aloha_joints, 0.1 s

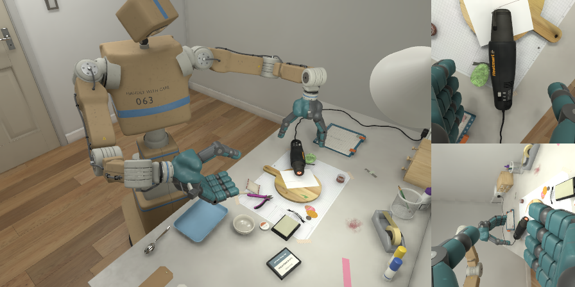R joints 52 10 75 82 -80 121, 660 67 1041, 12 97 -23, 7 -24 -97, 75, tips 0 -52 180, 43 49 184, 14 49 184, -14 49 184, -43 49 184. L joints 18 76 95 79 -102 64, 458 545 897, 5 -4 -100, -60 -80 1, 145, tips 0 87 181, 43 -83 184, 14 -83 184, -14 -83 184, -43 -83 184. Torso joints 418. Camera 1215 -252 1605, -72 36 -59, 44 90 0
[0.310, 1.325, 1.659, 1.387, -1.778, 1.122, 0.93, 0.000, 0.087, 0.181, 0.043, -0.083, 0.184, 0.014, -0.083, 0.184, -0.014, -0.083, 0.184, -0.043, -0.083, 0.184, 0.909, 0.181, 1.316, 1.434, -1.388, 2.112, 0.48, 0.000, -0.052, 0.180, 0.043, 0.049, 0.184, 0.014, 0.049, 0.184, -0.014, 0.049, 0.184, -0.043, 0.049, 0.184, 0.418]

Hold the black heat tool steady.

[0.296, 1.301, 1.659, 1.360, -1.767, 1.116, 0.81, 0.000, 0.078, 0.181, 0.043, -0.072, 0.184, 0.014, -0.072, 0.184, -0.014, -0.072, 0.184, -0.043, -0.072, 0.184, 0.909, 0.181, 1.316, 1.435, -1.388, 2.112, 0.49, 0.000, -0.052, 0.180, 0.043, 0.050, 0.184, 0.014, 0.050, 0.184, -0.014, 0.050, 0.184, -0.043, 0.050, 0.184, 0.418]
